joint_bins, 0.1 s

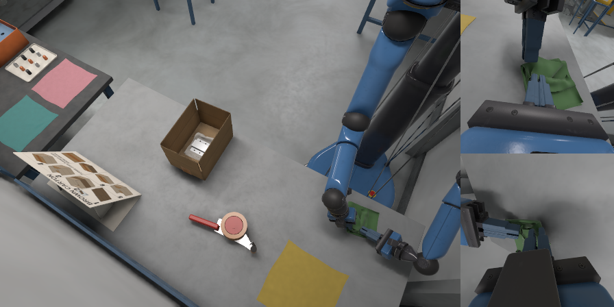R joints -8 20 70 30 -87 -5, 546 -34 40, -2 51 -86, 21 -84 -50, 8. L joints 0 32 35 56 -89 69, 534 32 36, -21 -83 -52, -98 19 8, 3. Torso joints 756. Base. Camera 962 -274 1239, -35 -25 -90, -50 86 -5

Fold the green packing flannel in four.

127 129 124 128 131 127 25 128 128 128 128 128 128 17 128 128 128 128
